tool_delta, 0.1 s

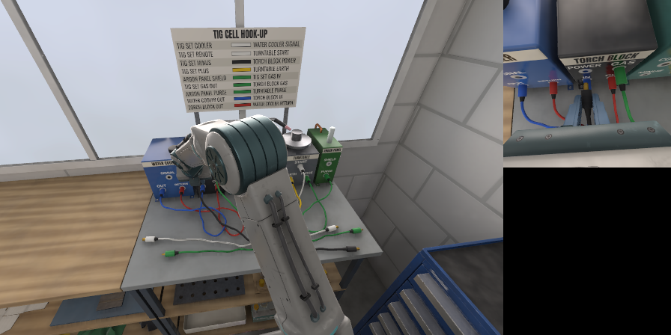R -203 528 616, -7 87 49, 99 0 14, 17. Base. Head -11 37. Camera 654, 0 60 80, 100 0 0

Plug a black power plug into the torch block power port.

R502501501500500500483 B500500500
